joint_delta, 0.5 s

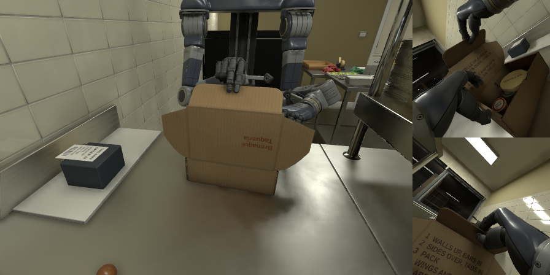R joints -3 23 -43 96 -72 -53 71, 586 -4 265, 90 -6 -42, 42 -3 91, 0, tips 15 43 123, 23 54 126, 6 55 125, -10 43 56, -22 42 51. L joints 17 13 -6 96 60 -64 -60, 539 117 113, 42 -40 -82, -58 58 -58, 66, tips 15 -9 122, 24 -90 125, 6 -90 125, -10 -40 66, -21 -39 60. Torso joints 691. Base. Camera 1100 17 404, -87 -15 -46, -17 99 0

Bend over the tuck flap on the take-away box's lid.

R551469431329145477866500t502522489i497483493m499485492r500500500l501500500 L498493499491503507494518t505518498i500500500m500500500r500500501l500500500 T499 B500500500
